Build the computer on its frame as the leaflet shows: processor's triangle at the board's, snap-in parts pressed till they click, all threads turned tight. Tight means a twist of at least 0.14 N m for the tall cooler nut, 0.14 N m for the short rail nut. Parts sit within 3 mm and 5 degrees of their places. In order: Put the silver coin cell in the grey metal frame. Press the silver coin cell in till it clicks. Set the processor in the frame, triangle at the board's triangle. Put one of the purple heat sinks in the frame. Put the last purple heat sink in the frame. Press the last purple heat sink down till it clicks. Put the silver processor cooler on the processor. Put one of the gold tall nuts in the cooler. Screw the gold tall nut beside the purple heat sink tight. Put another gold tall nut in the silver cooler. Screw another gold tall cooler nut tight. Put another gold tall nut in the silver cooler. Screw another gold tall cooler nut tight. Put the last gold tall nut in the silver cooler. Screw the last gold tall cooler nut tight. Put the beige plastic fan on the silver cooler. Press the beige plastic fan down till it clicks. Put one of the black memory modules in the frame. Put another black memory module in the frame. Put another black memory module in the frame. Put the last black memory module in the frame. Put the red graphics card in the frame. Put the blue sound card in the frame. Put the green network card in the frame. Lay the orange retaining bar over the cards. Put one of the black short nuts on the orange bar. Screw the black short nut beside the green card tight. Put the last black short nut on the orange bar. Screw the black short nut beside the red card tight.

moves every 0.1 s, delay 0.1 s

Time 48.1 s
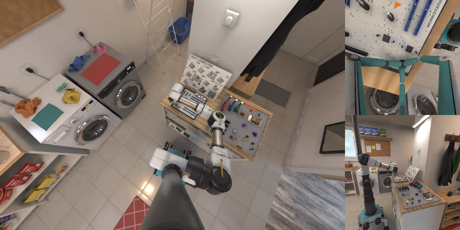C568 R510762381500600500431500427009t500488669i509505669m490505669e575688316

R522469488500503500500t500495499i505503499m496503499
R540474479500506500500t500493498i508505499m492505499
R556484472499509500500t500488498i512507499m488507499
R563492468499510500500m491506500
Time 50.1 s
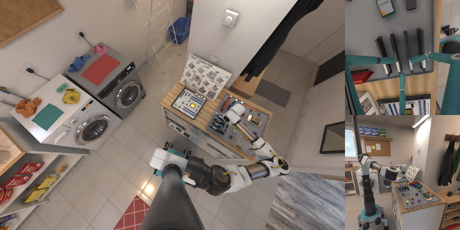C568 R613753329500600500403500476045t500471668i525514667m475514668e641676244

R565500467500511500500
R560503469500510499500
R551509474500508499500
R538515480500506499500
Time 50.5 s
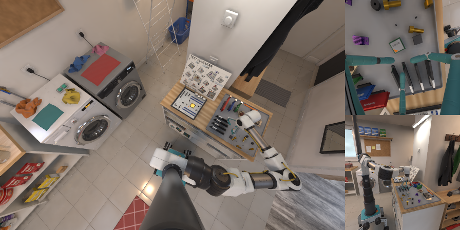C568 R635754318500600501401500488045t500471668i525514667m475514668e643670228

R521521489
R508520495
R501513498
hold
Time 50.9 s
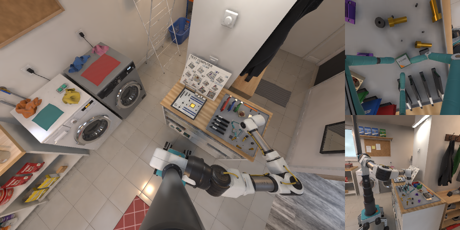C568 R643761314500600500400500492045t500471668i525514667m475514668e643669223

R498500500
R498499500500500500500
hold
hold
R498503499e501497502
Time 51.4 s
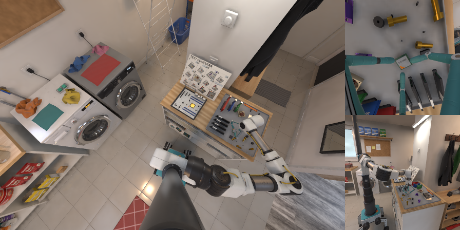C568 R643762314500600500400500492045t500471668i525514667m475514668e643670224

R498507499e500500501
R498510498e500501501
R498509499
hold
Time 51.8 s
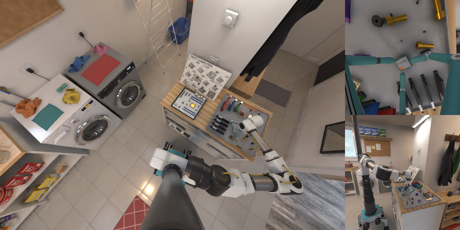C568 R643764314500600500400500492045t500471668i525514667m475514668e643669224

hold
hold
hold
Rt500505500i496498500m504497500
hold
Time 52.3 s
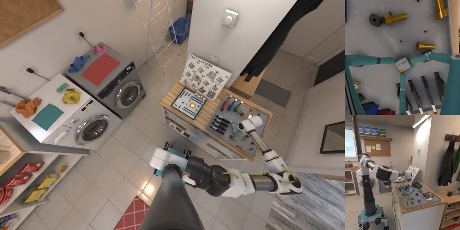C568 R643766314500600500400500492044t500471668i524514667m475514668e643670224

R499499499t500505500i496497500m504497500
Rt500505500i496497500m505498500
Rt500505500i496498500m501500500
Rt500501499i499500500m501499499
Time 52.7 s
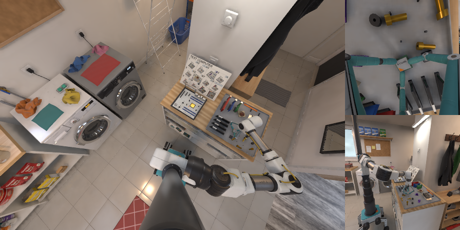C568 R643766314500600500400500492033t500477668i519511668m480512668e643670224

Rt500503497i497498498m504497497
Rt500504497i495497497m506496497
Ri496497498
hold
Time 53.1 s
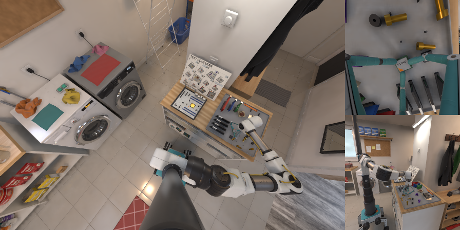C568 R643766313500600500400500492032t500477667i519511667m480512667e643670224

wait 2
R498486500
R497473501
R492459505
R482455511500497500500
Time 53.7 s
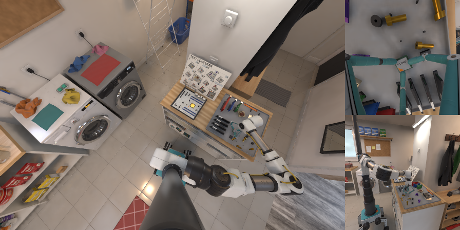C568 R642763314500600500400500492032t500477667i519511667m480512667e643669224

R466463521500487500500m504495498
R452476532500476500500
R442489538500470500500
R439496540501470499500
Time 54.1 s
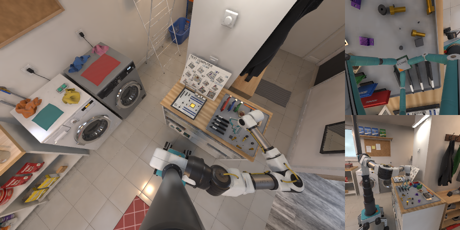C568 R633750320500600501402500479032t500477667i519511667m480512667e643668229

R439499540501472499500e492515549
R439500540501473499500e489514551
R438501541501473499500e486513553
R438501541501472499500
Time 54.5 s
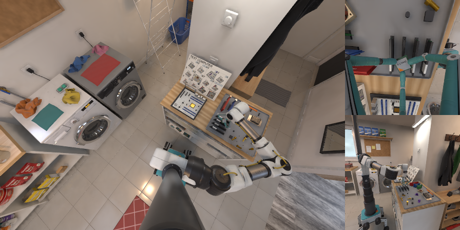C568 R612749335501600502415501447032t500477667i518511667m480512667e641674247

R438501540501472499500
R439500540502472499500
R439501540502473499500
R439501540502473499500
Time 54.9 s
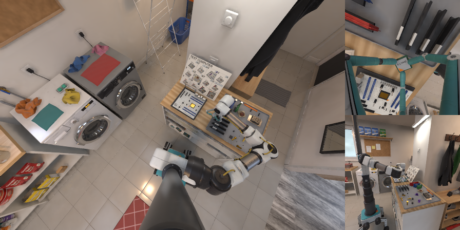C568 R592750349501600503438503421032t500477667i518511667m480512667e634679267

R439501540501473499500
R439500540501472499500
R439502539501471499500i497497498m504494497
R442504537502471498500
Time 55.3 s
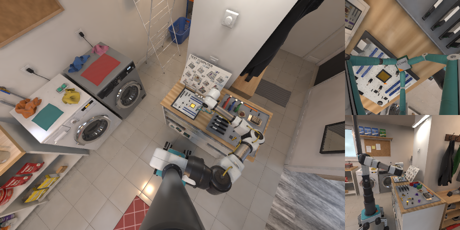C568 R571751364501600504468504405032t500477667i518511667m480512668e622681286

R450509532502477498500
R460515525501484499500
R476520515501492500500
R489521506
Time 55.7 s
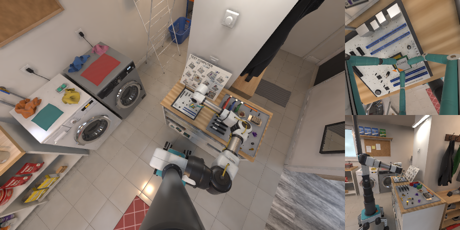C568 R554754376502600505497505400032t500477667i518510667m480512667e609682299

R497515500
hold
hold
hold
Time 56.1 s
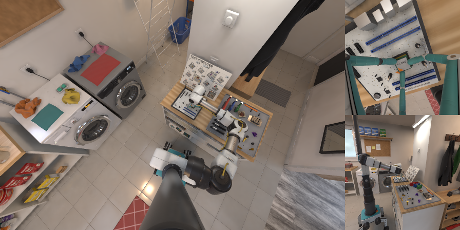C568 R551760377501600505500505400032t500477667i518510666m480512667e606685300

R499500500
R499502500500499500500
R500504501
R499505501i498498500m504495498
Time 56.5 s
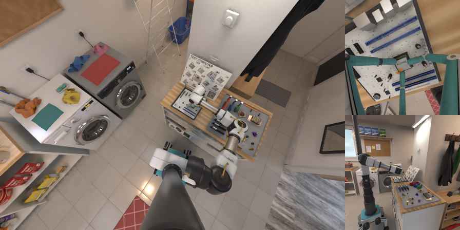C568 R551761377501600506500506400032t500477667i518510666m480512667e606685300

R499505500
R499505499
R499504499
R499503499
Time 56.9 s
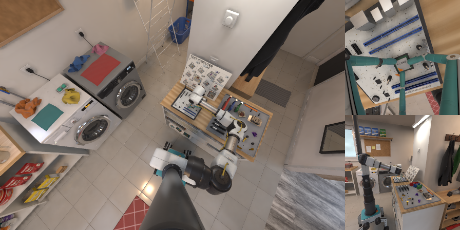C568 R552763378501600506500506400032t500477667i518510667m480511667e606686300

R499499500
hold
hold
R499499499
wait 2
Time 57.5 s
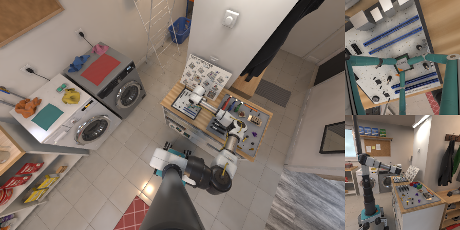C568 R552763378501600506500506400032t500477667i518510667m480511667e606686300

Ri498498499
Rt500502499i499499499m502498499
Rt500499500i501500500m499500500
Ri501501500m499501500
Rt500498500i502501500m498501500
Rt500497500i502502500m497502500
Rt500496500i503502500m496502500
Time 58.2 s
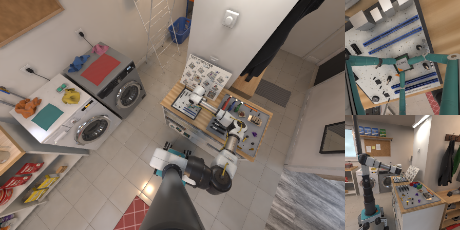C568 R552763378501600506500506400035t500475667i520511667m479512667e606686300

hold
Rt500499500i502501500m497502500
hold
hold
R499486499m499500501
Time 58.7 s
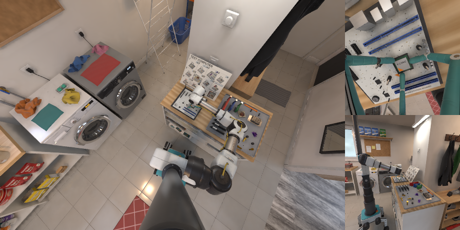C568 R552763378501600506500506400043t500471667i523513667m474515667e606686300

R499472499499499499500m500500501
R499458500498499500500i501501500
R498454501497500500500m502499500
R498458501496500501500
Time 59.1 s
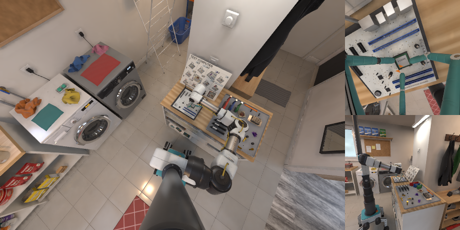C568 R552756378501600505501505400044t500472667i523513667m474515668e607683301

R498466500496500500500
R499479499497500500500
R499490499498500500500
hold
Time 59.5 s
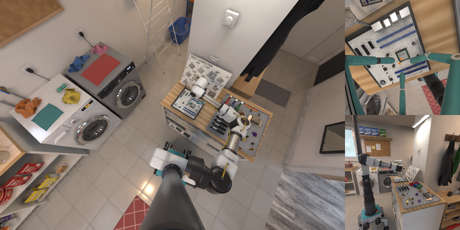C568 R552743378500600501501501400043t500471667i524514667m476514668e606677304

hold
R498499500
hold
hold
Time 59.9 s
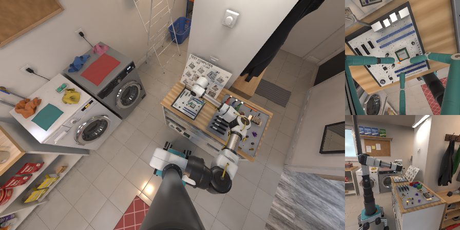C568 R552743378500600500501500400043t500471667i524514667m476514668e606676304

hold
R498499500
hold
hold
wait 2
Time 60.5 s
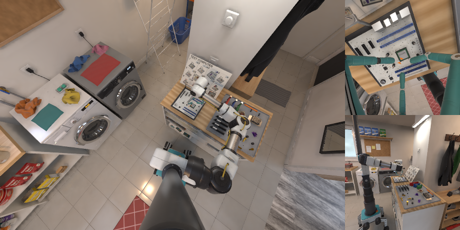C568 R551743378500600500501500400043t500471667i524514667m476514668e606676304

Rt500497504i503502504m498502503
Rt500482518i515508518m486509517
Rt500458529i535520530m465520529
Rt500446524i542524525m458524525
Rt500459510i533519511m467519512
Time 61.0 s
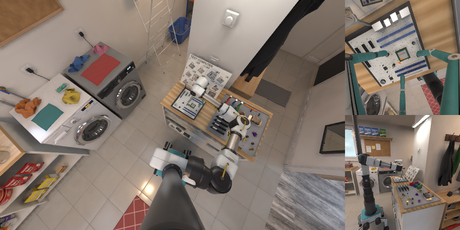C568 R551743378500600500501500400113t500435695i554531695m447531694e606676304

Rt500480501i522513501m478513502
Rt500493499
Rt500498500
hold
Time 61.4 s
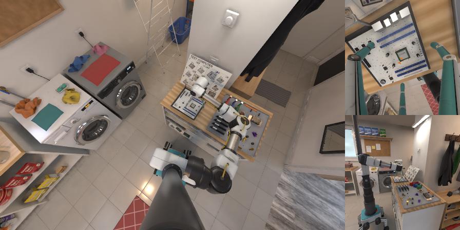C568 R551743378500600500501500400175t500404699i584548699m416549700e606676304

R505499497500502500500t500507500i494497500m505497500
R517498492500505500500t500512500i489494500m510494500
R533498485500508500500t500511500i489494500m509494500
R547497479500511500500t500512500i490494500m509495500
R557497475500514500500t500511500i490494500m509495500
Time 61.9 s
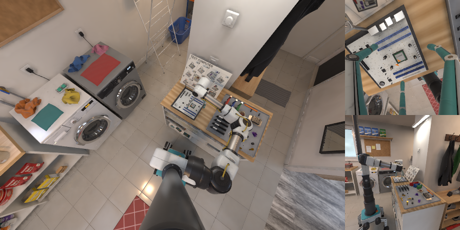C568 R557743375500600500496500400156t500416700i573542699m426543700e610677301

R564497472500517500500t500511500i490494500m509495500
R567496471500518500500t500511500i489494500m509495500
R569496470500518500500t500511500i489494500m509495500e537493453
R570496470499518500500t500511500i489494500m509495500e534490453
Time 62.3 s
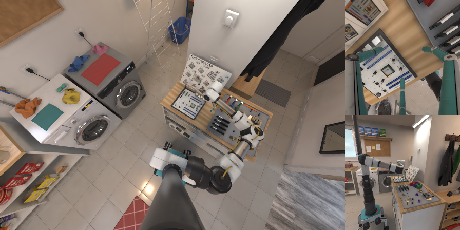C568 R578742366500600500477500403127t500431700i559534699m438536700e623677286

R570496470499518499500t500511500i489494500m509495500
R569496470499518499500t500511500i490494500m509494500
R569496470500517499500t500512500i490494500m509494500
R570496470500518500500t500512500i490494500m510494500
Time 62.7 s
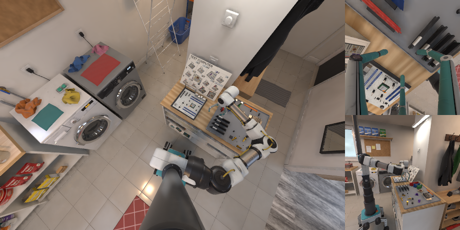C568 R603741356500600500457500410096t500447700i545526699m450529700e634673270

R570496470500518500500t500512500i490494500m510495500
R570496470500518500500t500512500i490494500m510494500
R569496470500518499500t500512500i490494500m511494500
R569496470500518499500t500506500i491495500m511494500
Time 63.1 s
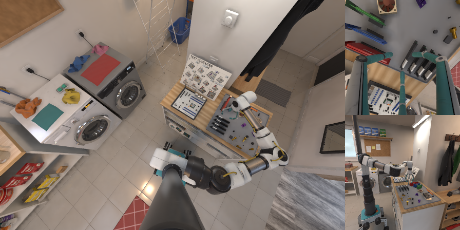C568 R627740346500600500438500421065t500463700i532519699m463521700e640671254

R570495471500518499500t500506500i496497500m511494500e508488471
R569498471500518500500i497498500m505497500
R567503471500519500500t500502499m502499499
R556513475500516500500t500506498i492495498m507496498
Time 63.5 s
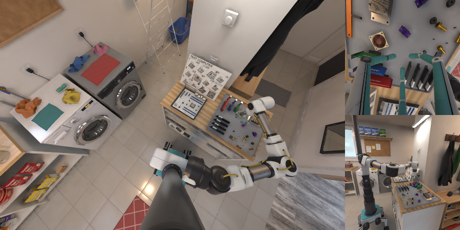C568 R652739335500600500422500437043t500473700i524514699m475514700e643667243

R539525482500510499500t500501500i499500500m502499500
R521533490t500499501i502501501
R508532496
R501523499
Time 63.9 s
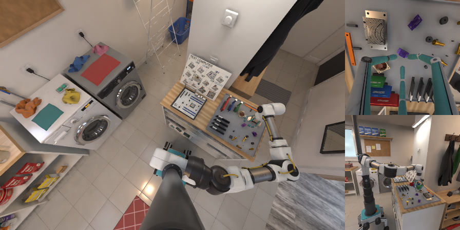C568 R668747329499600500414499449037t500475699i521512699m478513699e643668240

R499512499
hold
hold
hold
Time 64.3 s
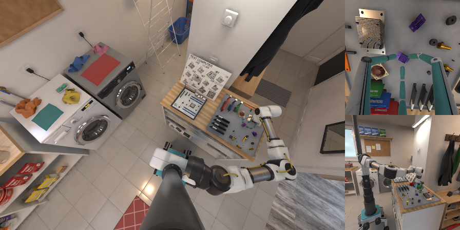C568 R669753328500600500414500449039t500474700i523513700m478513700e642670240

R498504500
R498510500500499500500
R498514499
R498512499500498500500
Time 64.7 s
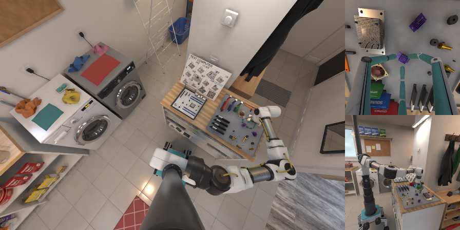C568 R669755328500600500414500449039t500474700i523513700m478513700e642671240

R498507499
hold
hold
Rt500503500i497498500m503498500
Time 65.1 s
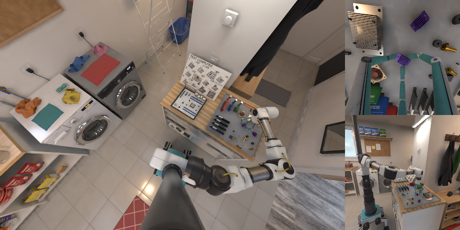C568 R668758328500600500415500447039t500474700i523513700m478513700e642672240

Rt500505500i495497500m504497500
Rt500505500i495497500m505497500
Rt500505500i495497500m505498500
Rt500505500i495497500m505498500
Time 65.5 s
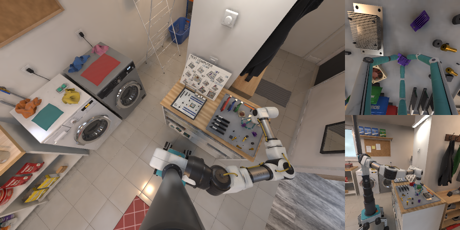C568 R668759328500600500415500447029t500479700i518510700m482510700e642672240

Rt500505500i499500500m501500500
Rt500505500
Rt500501500i496499499m504498499
Rt500507497i485492495m514492495
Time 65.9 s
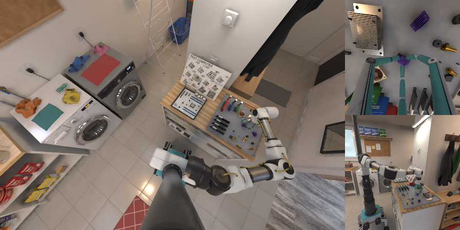C568 R669758328500600500415500447024t500485700i518510700m482510700e642672240

Rt500514494i476486490m523487491
Rt500520492i471484487m529485488
Rt500518493
Ri472486488m528487488
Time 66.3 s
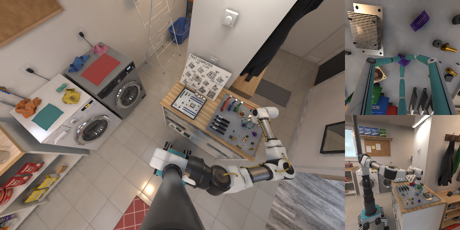C568 R669758328500600500415500447019t500487698i515507699m484508699e642672240

Rt500516494i471486488
Rm528487488
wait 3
R499485499i471487488m529488488
R497471500
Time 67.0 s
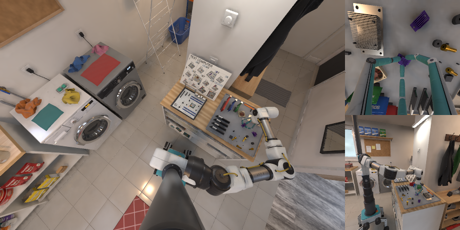C568 R669758328500600500415500447018t500488698i515507699m484508699e642672240

R488457504
R474453509500499500500t500515495i470488487
R455462517500497500500e500492509
R440476523499495501500e498496517
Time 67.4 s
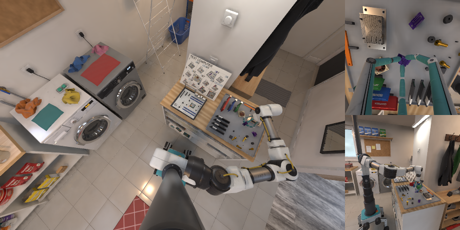C568 R665747330500600501415500447018t500488697i516507699m485508699e642669240

R429489528499494501500
R426496530499494501500
R425498530500494501500
R425498529500494501500t500514495i470489488m530488487
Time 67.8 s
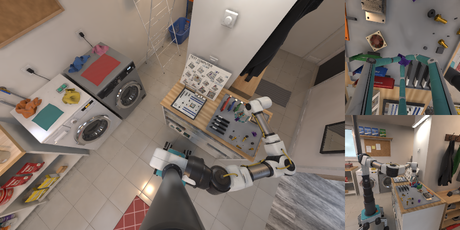C568 R643742339500600500419499442018t500488698i515508699m485509699e642669247

R425499529500494502500
R425499529500494502500e486508540
R425499530500494502500m529489488
R425498529500494501500
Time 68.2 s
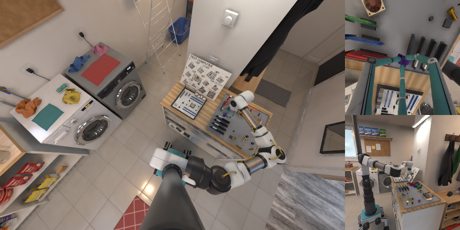C568 R617742350498600500423498436018t500488697i515508699m485509699e638673260

R425499529500494501500
R425499529501494501500t500511497i469490488m530489488
R426499529501494501500
R426499529501494501500
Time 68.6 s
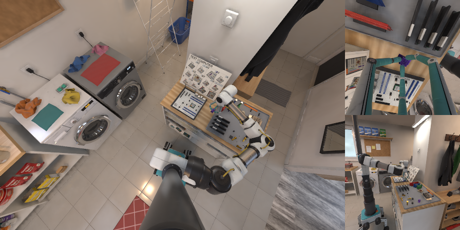C568 R592741360497600499428497430017t500490697i515508699m485509699e630676277

R425498529501495501500i469491487m531490487e462503547
R425498529501495501500
R425498529501494501500
R426500529500494501500
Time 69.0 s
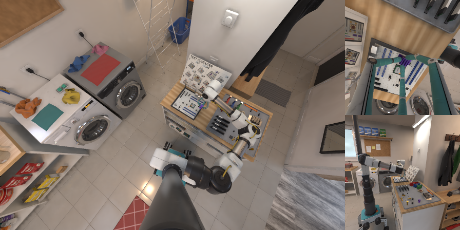C568 R566741371496600500433497426017t500491697i515508699m485509699e617678293

R427500529501494501500
R429501528501494501500t500509497i468491487m531490487
R438507523501495501500
R450513518501496501500
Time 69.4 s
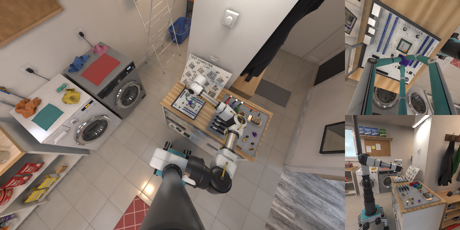C568 R541742381495600499439496421017t500490697i515508699m485509699e599678308

R469520511
R486522505
R496516501
R499508499
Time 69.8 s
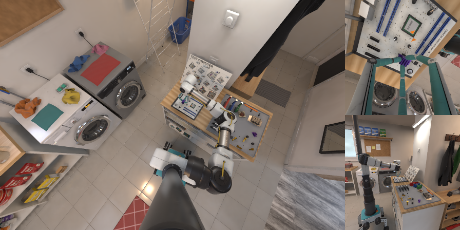C568 R529748386494600499442496419017t500490697i515508699m485509699e589681313

Rt500508498i467492487m532491487
hold
hold
hold
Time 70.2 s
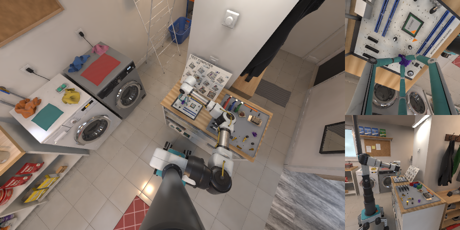C568 R529750387494600500442496419017t500490698i515508700m485509699e588682313

R500500501498500501500t500507498
R501502502496500502500m532492487
R501504502i467493487
R500505501
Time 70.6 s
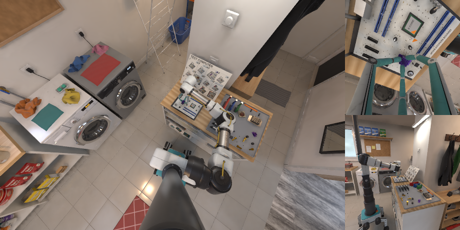C568 R529751387493600498442494419017t500490698i515508700m485509699e588682313

R499505499
R499505499500500500500t500506498
R499505499m533492487
R499505500
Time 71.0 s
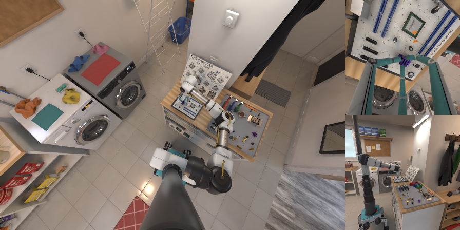C568 R529753387492600496442492419017t500490698i515508700m485509699e587683313

hold
hold
R499501499
R499503499
